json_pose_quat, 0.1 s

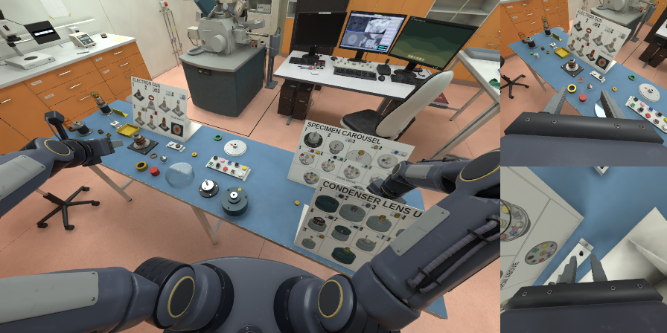R 423 -452 73, 0 0 -100, -89 -45 0, 26. L 413 524 331, 77 28 -58, 35 -94 0, 66. Base. Camera 48 8 727, 63 7 -77, 11 -99 0
{"right": {"position": [0.423, -0.452, 0.073], "rotation": [0.000, -0.851, 0.525, 0.001], "gripper": 0.026}, "left": {"position": [0.413, 0.524, 0.331], "rotation": [0.081, -0.874, -0.156, -0.454], "gripper": 0.066}, "base": [0.000, 0.000, 0.000]}

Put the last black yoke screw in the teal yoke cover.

{"right": {"position": [0.425, -0.450, 0.065]}}
